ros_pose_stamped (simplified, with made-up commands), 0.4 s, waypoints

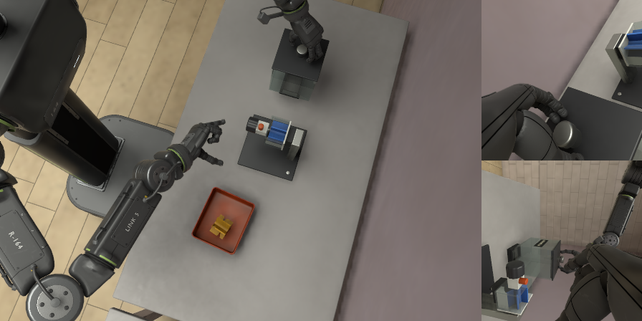R 466 11 269, 72 28 -63, -25 96 13, 60, tips 12 -10 103, 13 89 104, 5 37 62, -9 33 56, -18 33 50. L 584 328 221, 0 1 -100, -91 42 1, 48, tips 13 -9 104, 20 -69 106, 5 -70 105, -9 -33 55, -18 -33 50. Base. Camera 601 -261 1251, -8 24 -97, 95 30 0
right_pose: {position: {x: 0.4657, y: 0.0108, z: 0.2692}, orientation: {x: -0.087, y: 0.899, z: 0.115, w: 0.413}}
right_gripper: {position: 0.0600}
right_thumb: {thumb_x: 0.0121, thumb_y: -0.0099, thumb_z: 0.1028}
right_index: {index_x: 0.0130, index_y: 0.0888, index_z: 0.1039}
right_middle: {middle_x: 0.0048, middle_y: 0.0367, middle_z: 0.0624}
right_ring: {ring_x: -0.0086, ring_y: 0.0334, ring_z: 0.0557}
right_little: {little_x: -0.0177, little_y: 0.0331, little_z: 0.0497}
left_pose: {position: {x: 0.5842, y: 0.3283, z: 0.2205}, orientation: {x: 0.539, y: -0.842, z: -0.004, w: 0.001}}
left_gripper: {position: 0.0479}
left_thumb: {thumb_x: 0.0127, thumb_y: -0.0091, thumb_z: 0.1044}
left_index: {index_x: 0.0198, index_y: -0.0693, index_z: 0.1056}
left_middle: {middle_x: 0.0051, middle_y: -0.0698, middle_z: 0.1051}
left_ring: {ring_x: -0.0085, ring_y: -0.0335, ring_z: 0.0555}
left_little: {little_x: -0.0180, little_y: -0.0327, little_z: 0.0502}
base: {forward: 0.0000, left: 0.0000, turn_left: 0.000}

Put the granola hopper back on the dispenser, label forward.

right_pose: {position: {x: 0.4652, y: 0.0107, z: 0.2690}, orientation: {x: -0.087, y: 0.898, z: 0.114, w: 0.415}}
right_gripper: {position: 0.0597}
right_thumb: {thumb_x: 0.0122, thumb_y: -0.0093, thumb_z: 0.1032}
right_index: {index_x: 0.0132, index_y: 0.0879, index_z: 0.1041}
right_middle: {middle_x: 0.0048, middle_y: 0.0365, middle_z: 0.0629}
right_ring: {ring_x: -0.0087, ring_y: 0.0344, ring_z: 0.0543}
right_little: {little_x: -0.0174, little_y: 0.0332, little_z: 0.0498}
left_pose: {position: {x: 0.5835, y: 0.3281, z: 0.2190}, orientation: {x: 0.539, y: -0.843, z: -0.004, w: 0.000}}
left_gripper: {position: 0.0378}
left_thumb: {thumb_x: 0.0127, thumb_y: -0.0141, thumb_z: 0.1044}
left_index: {index_x: 0.0198, index_y: -0.0640, index_z: 0.1056}
left_middle: {middle_x: 0.0051, middle_y: -0.0649, middle_z: 0.1051}
left_ring: {ring_x: -0.0080, ring_y: -0.0344, ring_z: 0.0545}
left_little: {little_x: -0.0175, little_y: -0.0326, little_z: 0.0494}
base: {forward: -0.0001, left: 0.0001, turn_left: 0.000}
